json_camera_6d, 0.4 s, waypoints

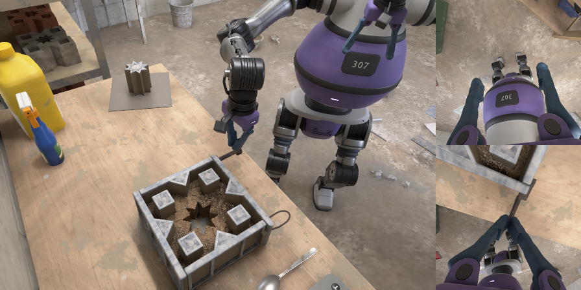R 46 -5 780, -6 70 71, -64 -58 51, 0. L 404 -254 803, -4 68 73, -98 -17 11, 100. Camera 1570, 4 -68 -73
{"right": {"position": [0.046, -0.005, 0.780], "rotation": [-0.769, 0.421, -0.481, -0.636, -0.580, 0.509], "gripper": 0.000}, "left": {"position": [0.404, -0.254, 0.803], "rotation": [-0.199, 0.710, -0.675, -0.979, -0.171, 0.109], "gripper": 0.100}}

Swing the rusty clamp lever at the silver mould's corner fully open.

{"right": {"position": [0.060, 0.008, 0.769], "rotation": [-0.761, 0.452, -0.466, -0.647, -0.573, 0.503], "gripper": 0.000}, "left": {"position": [0.404, -0.254, 0.803], "rotation": [-0.199, 0.711, -0.675, -0.979, -0.171, 0.108], "gripper": 0.100}}
